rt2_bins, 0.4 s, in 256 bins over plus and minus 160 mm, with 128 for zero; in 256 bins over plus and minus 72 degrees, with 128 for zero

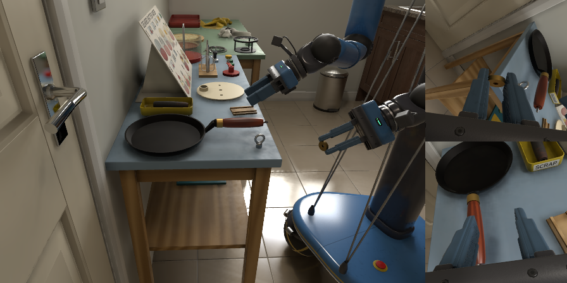R 519 -127 104, 77 -28 -58, -36 -93 -3, 48. L 456 119 75, 84 -28 -47, 13 -72 68, 22. Base. Camera 911 543 418, -33 -79 -52, -93 37 1

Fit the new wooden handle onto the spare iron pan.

0 94 73 152 133 125 118 0 129 98 126 143 126 122 254 128 128 128
